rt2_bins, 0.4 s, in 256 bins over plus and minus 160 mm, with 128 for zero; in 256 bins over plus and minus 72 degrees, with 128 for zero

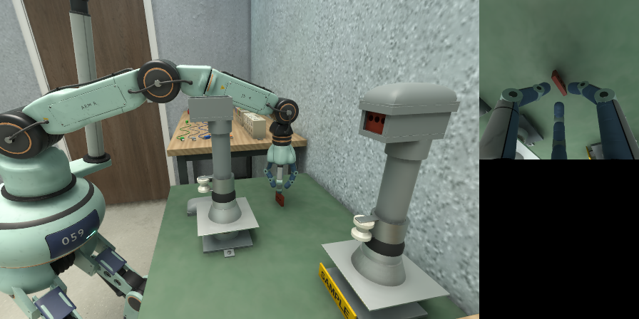R 554 362 69, 0 1 -100, 94 -33 0, 33, tips 0 -25 147, 21 12 146, -21 12 146. Base. Camera 704 -310 418, -38 86 -35, 92 40 -2

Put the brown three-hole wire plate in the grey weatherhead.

0 127 128 125 128 128 128 196 128 128 128 128 128 128 128 128 128 128 128 128
